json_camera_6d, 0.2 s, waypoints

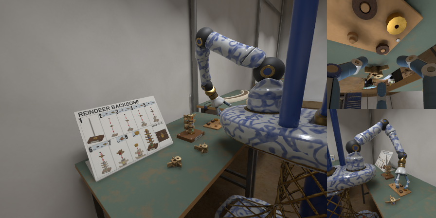R 440 38 1045, 58 79 20, 59 -58 57, 59, tips 0 -36 147, 33 19 147, -33 19 147. Base. Camera 1168, -8 -96 -26
{"arm": {"position": [0.440, 0.038, 1.045], "rotation": [-0.563, 0.212, 0.799, 0.587, -0.578, 0.567], "gripper": 0.059, "thumb": [0.000, -0.036, 0.147], "index": [0.033, 0.019, 0.147], "middle": [-0.033, 0.019, 0.147]}, "base": [0.000, 0.000, 0.000]}

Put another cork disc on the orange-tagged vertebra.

{"arm": {"position": [0.439, 0.038, 1.045], "rotation": [-0.563, 0.211, 0.799, 0.587, -0.578, 0.567], "gripper": 0.052, "thumb": [0.000, -0.024, 0.149], "index": [0.036, 0.020, 0.147], "middle": [-0.031, 0.018, 0.147]}, "base": [0.000, 0.000, 0.000]}
